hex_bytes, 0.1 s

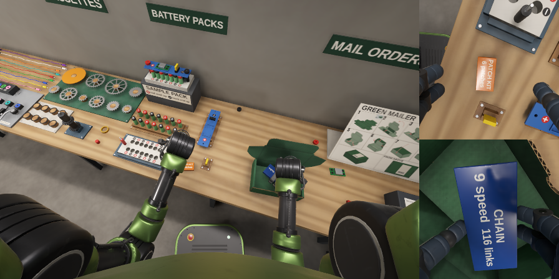R 309 809 270, -1 100 0, -71 0 -70, 50, tips 0 -31 145, 12 36 146, -12 36 147. L -132 737 346, -19 98 0, 0 0 100, 99, tips 0 59 146, 12 -57 147, -12 -57 147. Base. Head 0 60. Camera 878, 0 87 50, 100 0 0

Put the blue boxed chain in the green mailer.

80580088E800800800B8D800800800800800800800800800800800800800800800368800800800800800800800800800800800800800800
